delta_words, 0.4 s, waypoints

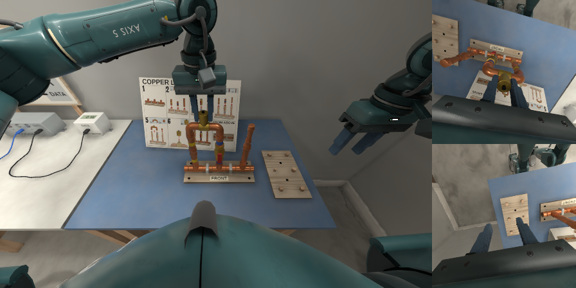R 326 267 241, -2 100 -1, -100 -2 -5, 52. L -34 227 323, 0 100 1, -100 0 0, 26. Base. Head -4 46. Camera 502, 0 72 69, 100 0 0

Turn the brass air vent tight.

R right 0 L right 0 ccw 4 close 26 B500499500 E500500
